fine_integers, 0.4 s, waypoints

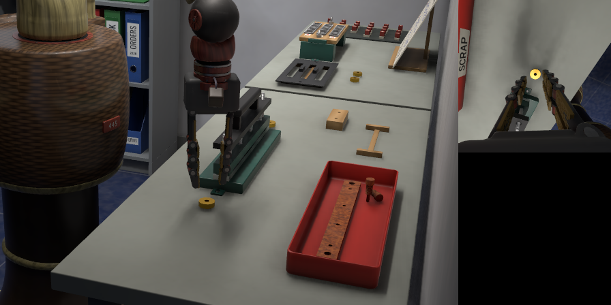R 600 -228 68, 0 0 -100, -79 -61 0, 36. Base. Camera 1203 -1258 574, -45 82 -36, 87 49 5
60012,-22755,6781,-28212,13804,-81,3648,0,0,0

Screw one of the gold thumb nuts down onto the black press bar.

59969,-22814,3676,-28574,13057,-110,3648,2,-8,-1
